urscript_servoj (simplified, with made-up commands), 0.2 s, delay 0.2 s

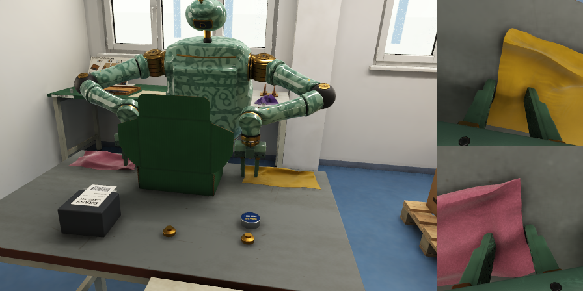R joints 80 53 -92 117 98 -96 96, 420 -230 793, 0 -3 -100, 0 100 -3, 38. L joints 81 53 -95 118 98 -95 100, 413 232 793, -1 3 -100, -6 100 3, 37. Torso joints 265. Base. Camera 1506 298 1296, -93 -16 -34, -18 98 2
right: servoj([1.3885, 0.9189, -1.6139, 2.0429, 1.7098, -1.6804, 1.6754])
right: rq_move(167)
left: servoj([1.4154, 0.9276, -1.6523, 2.0638, 1.7127, -1.6632, 1.7448])
left: rq_move(169)
set_torso([0.265])
set_base([0.000, 0.000, 0.0000])

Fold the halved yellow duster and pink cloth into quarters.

right: servoj([1.3802, 0.9385, -1.6202, 2.0342, 1.6942, -1.6820, 1.6547])
right: rq_move(201)
left: servoj([1.4092, 0.9476, -1.6559, 2.0604, 1.7045, -1.6628, 1.7242])
left: rq_move(204)
set_torso([0.264])
set_base([0.000, 0.000, -0.0001])
